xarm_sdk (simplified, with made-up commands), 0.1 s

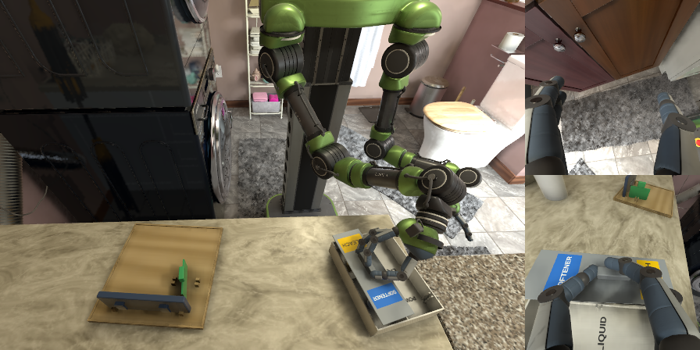R 710 -95 1091, 13 -82 -56, -95 -27 17, 26, tips 0 -28 145, 12 -2 143, -12 32 147. L 489 396 781, 61 2 -79, -37 -87 -32, 126, tips 0 75 145, 12 -74 147, -12 -74 147. Camera 961 -366 1643, -71 7 -70, 10 100 0
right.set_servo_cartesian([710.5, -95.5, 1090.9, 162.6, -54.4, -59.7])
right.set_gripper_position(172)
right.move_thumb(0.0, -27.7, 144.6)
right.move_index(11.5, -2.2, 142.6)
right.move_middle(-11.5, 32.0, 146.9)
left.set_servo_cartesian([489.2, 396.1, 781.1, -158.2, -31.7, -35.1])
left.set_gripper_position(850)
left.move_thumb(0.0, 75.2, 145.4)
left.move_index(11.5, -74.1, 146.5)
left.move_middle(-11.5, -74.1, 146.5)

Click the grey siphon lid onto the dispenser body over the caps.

right.set_servo_cartesian([710.8, -95.1, 1089.2, 162.4, -54.4, -60.1])
right.set_gripper_position(73)
right.move_thumb(0.0, -17.9, 142.2)
right.move_index(11.5, -2.3, 142.6)
right.move_middle(-11.5, 15.5, 143.4)
left.set_servo_cartesian([489.2, 396.2, 781.1, -158.1, -31.7, -35.2])
